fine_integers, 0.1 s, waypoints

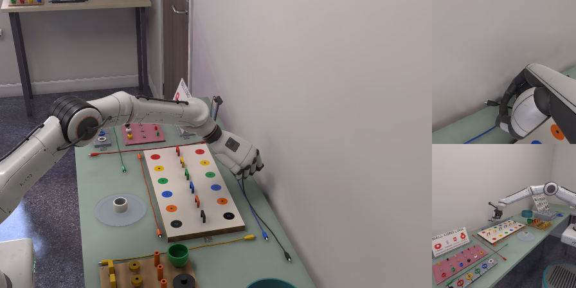R 847 374 55, 30 33 -89, 69 -72 -3, 0, tips 25 55 155, 27 74 157, 9 61 92, -14 59 82, -31 59 74. Base. Camera 350 -898 1002, 25 81 -53, 96 -27 4
84709,37396,5486,-26751,-10566,-6098,0,2508,5512,15485,2660,7443,15694,921,6139,9173,-1385,5851,8178,-3055,5857,7415,0,0,0

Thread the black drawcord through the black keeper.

83605,35294,11451,-26471,-11607,-6116,70,2513,6313,15087,2771,6729,15296,920,6305,9073,-1485,6051,7978,-3027,5880,7312,30,-77,4
